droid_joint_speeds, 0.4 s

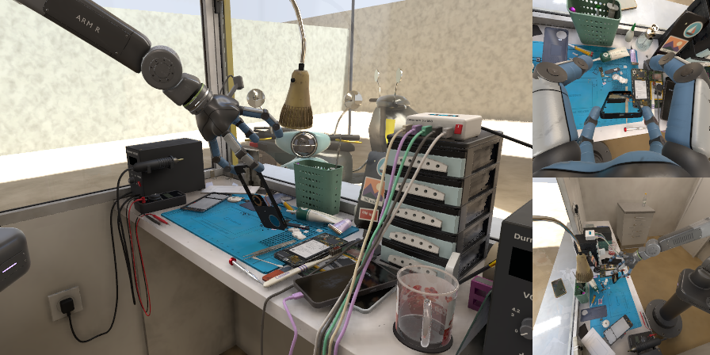R joints -59 20 -29 107 24 10 102, 557 336 205, 63 33 -70, 15 -94 -31, 108, tips 0 -62 147, 62 0 147, 0 62 147, -62 -1 147. Camera 641 -450 361, -8 96 -26, 100 7 -3

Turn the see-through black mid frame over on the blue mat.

[0.34, -0.08, 0.51, 0.14, -0.57, -0.13, -1.14, 0.30, 0.000, 0.000, 0.000, 0.000, 0.000, 0.000, 0.000, 0.000, 0.000, 0.003, 0.001, -0.001]
